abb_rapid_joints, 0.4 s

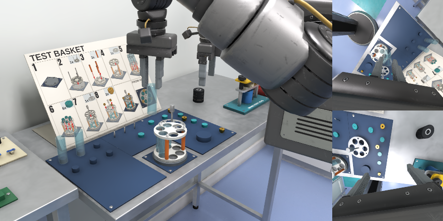R joints 115 31 -112 122 -72 14 -13, 450 -210 145, 0 0 -100, 21 -98 0, 104. L joints 125 18 -108 119 -68 26 115, 437 118 222, 1 0 -100, 97 24 1, 25. Torso joints 775. Base. Camera -13 726 492, 51 -76 -42, -83 -56 1
T_ROB_R: MoveAbsJ [114.8,30.9,-111.7,122.1,-71.5,13.7,-12.8], vmax, fine, tool0;
T_ROB_R: g_MoveTo 104.2;
T_ROB_L: MoveAbsJ [125.5,17.7,-108.4,118.7,-67.7,26.0,114.7], vmax, fine, tool0;
T_ROB_L: g_MoveTo 24.8;
Set_torso [774.6];
Set_base [0.0,0.0,0.0];

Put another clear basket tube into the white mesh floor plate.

T_ROB_R: MoveAbsJ [114.8,30.9,-111.6,122.2,-71.5,13.7,-12.7], vmax, fine, tool0;
T_ROB_L: MoveAbsJ [119.2,11.4,-107.0,124.5,-65.0,17.5,120.2], vmax, fine, tool0;
T_ROB_L: g_MoveTo 20.8;
